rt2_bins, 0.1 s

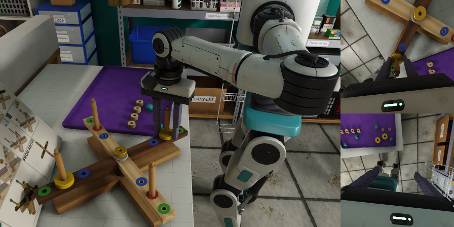R 277 -128 347, 0 0 -100, 0 -100 0, 128. L 273 419 89, 0 0 -100, 100 -6 0, 41. Base. Camera 102 991 568, 22 -79 -57, -96 -29 3

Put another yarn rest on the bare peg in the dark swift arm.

0 128 128 128 128 128 128 0 128 128 128 128 128 128 152 128 128 128
